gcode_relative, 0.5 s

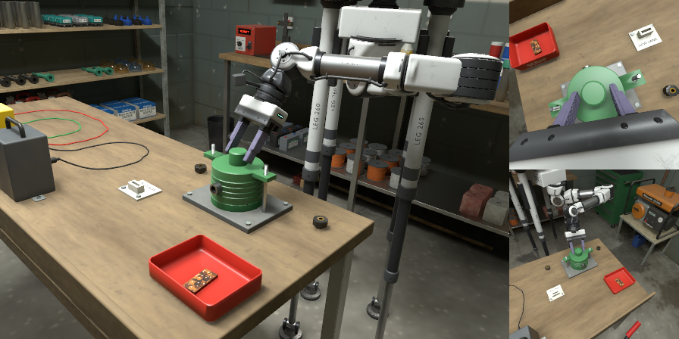R 634 -214 127, 47 -28 -84, -50 -86 1, 55. Base. Camera 1417 101 455, -86 -31 -40, -36 93 5

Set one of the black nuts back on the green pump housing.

G91 G1 X-1.6 Y0.2 Z7.5 A0.0 B0.0 C0.0 S60.1
